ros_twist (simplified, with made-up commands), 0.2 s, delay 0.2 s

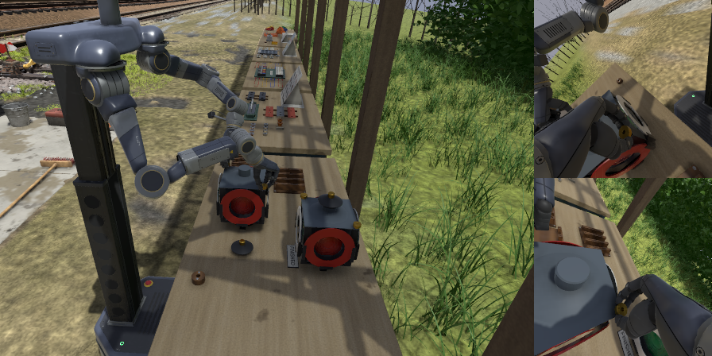R 536 -74 210, 0 1 -100, 72 70 0, 15, tips 12 32 123, 25 61 124, 5 64 124, -10 42 57, -22 42 51. L 379 83 211, 0 0 -100, 13 99 0, 18, tips 15 -30 124, 24 -62 125, 7 -64 125, -10 -43 56, -22 -42 51. Base. Camera 553 -1158 841, 0 87 -48, 100 3 5

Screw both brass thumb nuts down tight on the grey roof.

right_twist: {linear: {x: 0.000, y: 0.000, z: 0.000}, angular: {x: 0.01, y: -0.01, z: -0.51}}
right_gripper: {position: 0.001}
right_thumb: {thumb_x: 0.000, thumb_y: 0.000, thumb_z: 0.000}
right_index: {index_x: 0.000, index_y: 0.000, index_z: 0.000}
right_middle: {middle_x: 0.000, middle_y: 0.000, middle_z: 0.000}
right_ring: {ring_x: 0.000, ring_y: 0.000, ring_z: 0.000}
right_little: {little_x: 0.000, little_y: 0.000, little_z: 0.000}
left_twist: {linear: {x: 0.000, y: 0.000, z: 0.000}, angular: {x: 0.00, y: 0.00, z: 0.00}}
left_gripper: {position: 0.003}
left_thumb: {thumb_x: 0.000, thumb_y: 0.000, thumb_z: 0.000}
left_index: {index_x: 0.000, index_y: 0.000, index_z: 0.000}
left_middle: {middle_x: 0.000, middle_y: 0.000, middle_z: 0.000}
left_ring: {ring_x: 0.000, ring_y: 0.000, ring_z: 0.000}
left_little: {little_x: 0.000, little_y: 0.000, little_z: 0.000}
cmd_vel: {linear: {x: 0.000, y: 0.000}, angular: {z: 0.00}}
